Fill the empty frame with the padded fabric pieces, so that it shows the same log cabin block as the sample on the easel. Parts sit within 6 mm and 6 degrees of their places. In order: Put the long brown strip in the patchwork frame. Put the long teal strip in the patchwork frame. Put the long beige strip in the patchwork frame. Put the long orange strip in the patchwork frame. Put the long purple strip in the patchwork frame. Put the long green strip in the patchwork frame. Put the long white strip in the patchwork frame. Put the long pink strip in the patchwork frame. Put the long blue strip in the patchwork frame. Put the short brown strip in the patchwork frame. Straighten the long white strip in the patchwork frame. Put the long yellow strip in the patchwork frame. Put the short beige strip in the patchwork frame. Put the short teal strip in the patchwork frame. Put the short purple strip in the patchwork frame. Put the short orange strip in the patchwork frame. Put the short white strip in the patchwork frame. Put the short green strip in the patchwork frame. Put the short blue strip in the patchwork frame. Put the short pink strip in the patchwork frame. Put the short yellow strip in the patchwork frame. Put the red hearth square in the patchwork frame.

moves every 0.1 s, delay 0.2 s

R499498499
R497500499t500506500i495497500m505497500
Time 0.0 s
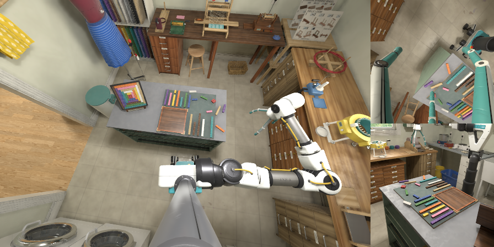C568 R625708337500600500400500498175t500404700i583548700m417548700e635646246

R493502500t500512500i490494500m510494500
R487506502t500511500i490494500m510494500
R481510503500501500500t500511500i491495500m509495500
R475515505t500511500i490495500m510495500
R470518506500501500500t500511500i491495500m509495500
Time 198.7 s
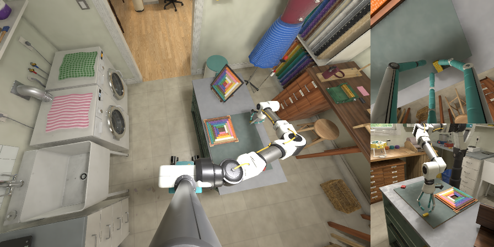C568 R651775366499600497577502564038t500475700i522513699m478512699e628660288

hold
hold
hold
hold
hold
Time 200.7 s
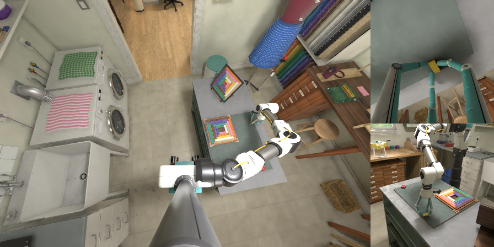C568 R655782367500600500577500564028t500481700i518511700m482510699e626663292

Rt500507497i491494496m508496497
hold
R498492499i490493497m505499499
R497484498t500505499i492493497m503501500
R492475497500496500500m503502500
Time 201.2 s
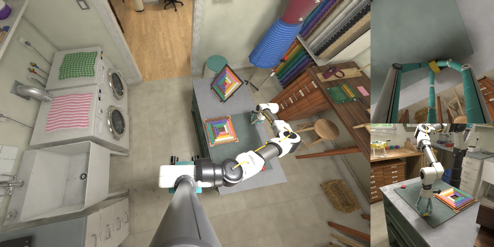C568 R655782367500600500577500564021t500484698i517511699m487506698e626663291

R483471495498491499500i492492497
R468473491496481499500
R453478489494472498500
R439485485492464496500
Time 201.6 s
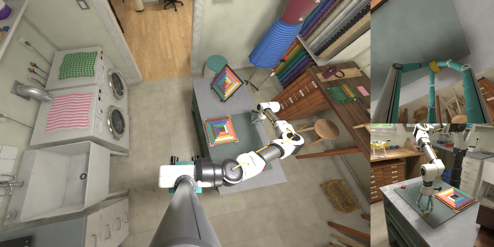C568 R653777367500600499574500567021t500484698i517511699m487507698e627661288

R430490483491459495500i492491497m504502499
R425494481491457493500i491494498m505498499e499498504
R423497481491456493500e497498509
R422498481492455492500
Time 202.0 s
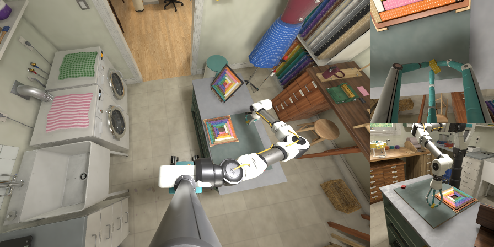C568 R639771363505600494551503586021t500484698i517511699m487507698e629658284

R422499480493455491500
R422500479495455490500
R423501478497456490500
R429503479498459490500e489509523
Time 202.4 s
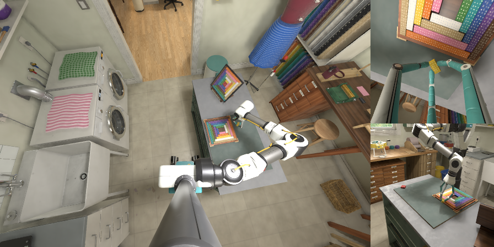C568 R615771357518598490504510599021t500485698i517511700m487506698e628658287

R436506481499463492500
R451508486499471494500
R466509490500480496500
R481506493500489498500
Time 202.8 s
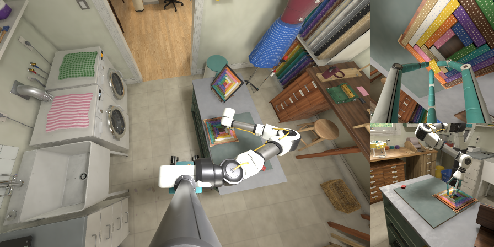C568 R591771351534594500454516587021t500485698i517511700m487506698e625661295

hold
R496500498i492493497m505500498
hold
hold
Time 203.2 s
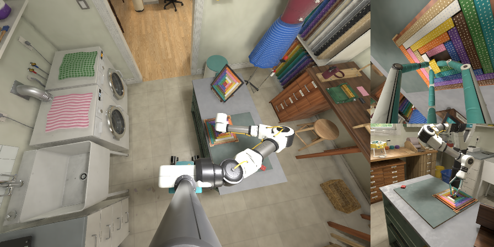C568 R583774349537593506440519578021t500485698i517511700m487506698e623664299

hold
hold
hold
R500499500
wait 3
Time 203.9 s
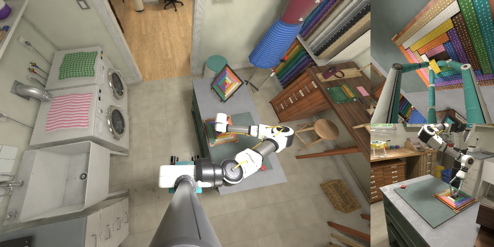C568 R582774349536593506439519577021t500485698i517511700m487506698e623664299

R501505497
R502511496501499499500
R503513496
R503511498
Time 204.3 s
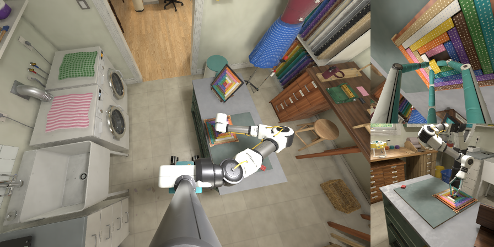C568 R583775349536593506439519577021t500485698i517511700m487506698e623664299

R503507499
R502504499500500500500t500503499i493494497m503500499
Rt500501500i498498499m501500500
R500500499t500499500i501500500m499500500
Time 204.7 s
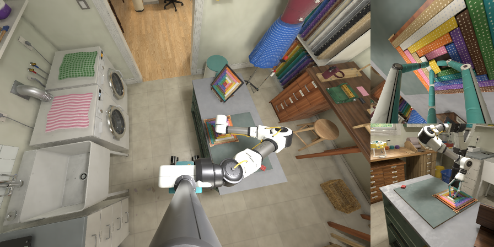C568 R584779348537593507439518577021t500484698i517511700m487506698e622666299

Rt500499500i501501500m499501500
Rt500498500i501501500m498501500
Rt500497500i502501500m498502500
Rt500494500i504502500m495503500
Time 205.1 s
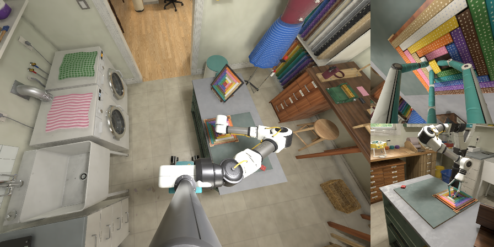C568 R584779348537593507439519577024t500483699i519512700m486506698e623666299

Rt500494501i503501500m494504501
Ri501500500m495504502
Rt500498500m497503501
Rt500499500
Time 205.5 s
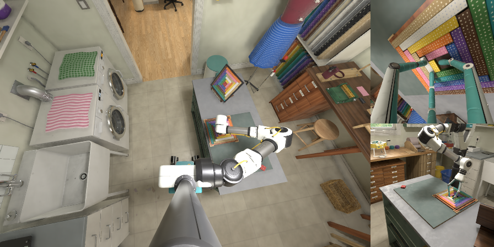C568 R584779348537593507439519577036t500476699i523514700m480510698e623666299

Rt500499500
hold
Ri500499499
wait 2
R499493499t500494500i505503500m495503500
R500487498t500490500i508505500m491505500
R504483494500500501500
R510484487500499502500
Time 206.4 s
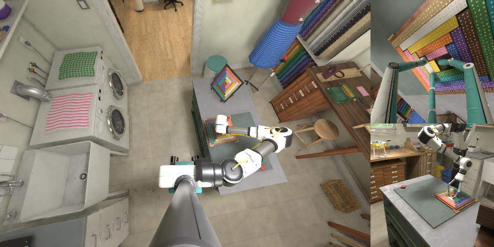C568 R584779348537593507439519577039t500475699i523513699m478512699e623666298

R521487475500498503500
R530490464499497504500
R540493453499496505500
R546495446499495506500
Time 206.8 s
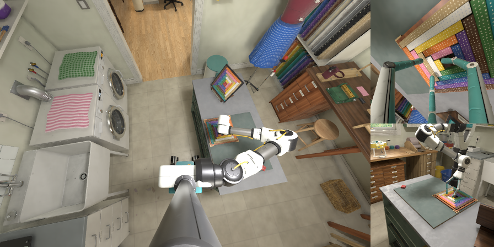C568 R588774345535593507438518576057t500465699i530518699m469517699e627663292

R549497442498495507500
R549497441498495507500
R549498441498495507500e502477408
R549498441498495507500e497477410
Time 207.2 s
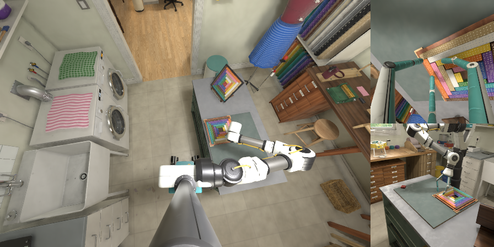C568 R601773329529596507433514573058t500465699i530518699m469517699e634658266

R550498441498495507500e489478416
R550498441498495507500e485476423
R550498442498494506500e482477435
R550498442498494506500e481475445
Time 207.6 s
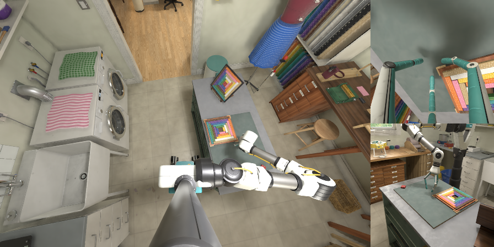C568 R617773311520598506428510568058t500465699i530518699m469517699e634650238

R550498442498495506500e482473457
R550498442497495507500e484473467
R550498443497495507500e487476478
R550500444497495506500e490480485
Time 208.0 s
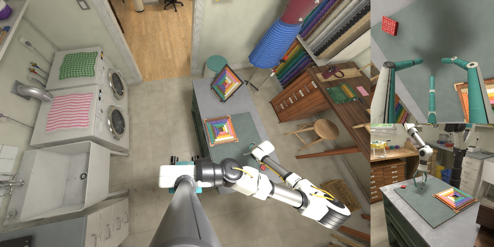C568 R633774292512599505423506563058t500465699i530518699m469517699e628642218

R546502448497495506500e494485493
R541503454498495505500e498492499
R531505465498496504500e501498503
R521506476
